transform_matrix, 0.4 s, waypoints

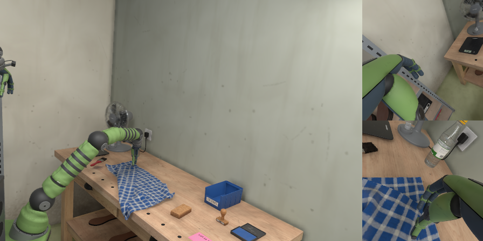R 535 -714 54, -7 1 -100, 98 -16 -7, 40, tips 15 13 146, 23 68 144, 6 68 143. L 361 20 508, 0 0 -100, -100 0 0, 118, tips 15 27 141, 23 -110 144, 6 -110 144. Camera -1447 -578 816, 95 -21 -21, -19 -98 10
right matrix: 0.163 0.984 -0.069 0.535 0.987 -0.163 0.015 -0.714 0.003 -0.070 -0.998 0.054; gripper: 0.040; thumb: 0.015 0.013 0.146; index: 0.023 0.068 0.144; middle: 0.006 0.068 0.143
left matrix: 0.001 -1.000 -0.002 0.361 -1.000 -0.001 0.001 0.020 -0.001 0.002 -1.000 0.508; gripper: 0.118; thumb: 0.015 0.027 0.141; index: 0.023 -0.110 0.144; middle: 0.006 -0.110 0.144

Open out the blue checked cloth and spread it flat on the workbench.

right matrix: 0.164 0.984 -0.069 0.530 0.986 -0.163 0.014 -0.723 0.003 -0.070 -0.998 0.047; thumb: 0.015 0.014 0.147
left matrix: 0.001 -1.000 -0.001 0.361 -1.000 -0.001 0.000 0.020 0.000 0.001 -1.000 0.508
